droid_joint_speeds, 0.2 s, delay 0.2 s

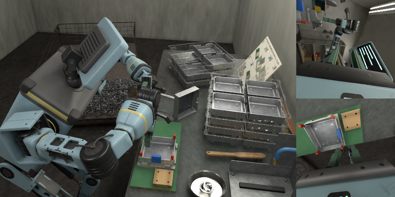R joints 139 26 -85 101 -76 99 -106, 487 -87 179, 0 -1 -100, 5 -100 1, 34. L joints -49 100 68 125 28 52 -36, 409 181 243, 4 -95 31, -3 31 95, 40. Torso joints 273. Base. Camera 662 -1001 989, -16 82 -54, 98 19 0

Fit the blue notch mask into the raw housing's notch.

[0.00, 0.00, 0.00, 0.01, 0.00, 0.00, 0.00, 0.69, 0.00, 0.00, 0.00, 0.00, 0.00, 0.00, 0.00, 0.64, 0.000, 0.000, 0.000, 0.00]
